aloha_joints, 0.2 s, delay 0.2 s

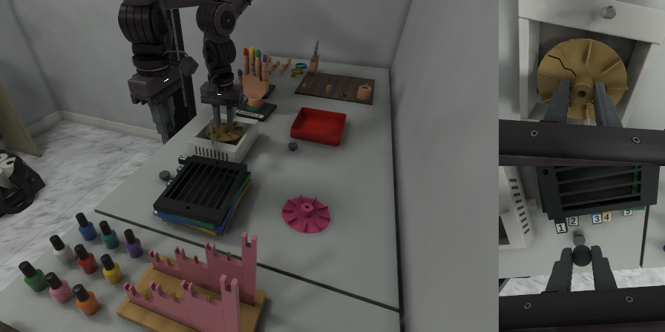R joints 104 41 -122 88 -68 11 102, 533 -257 181, 0 0 -100, 56 -83 0, 21. L joints 86 -4 -117 74 -63 3 119, 448 -60 79, 0 0 -100, -77 -63 0, 26. Torso joints 822. Base. Camera 1091 -424 495, -64 46 -61, 58 82 0
[1.498, -0.073, -2.042, 1.287, -1.105, 0.054, 2.075, 0.24, 1.810, 0.712, -2.124, 1.529, -1.179, 0.195, 1.781, 0.19, 0.822, 0.000, 0.000, 0.000]

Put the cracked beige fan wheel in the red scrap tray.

[1.642, -0.015, -1.944, 1.425, -1.212, 0.123, 2.134, 0.00, 1.807, 0.712, -2.124, 1.528, -1.176, 0.193, 1.781, 0.00, 0.823, 0.000, 0.000, 0.000]
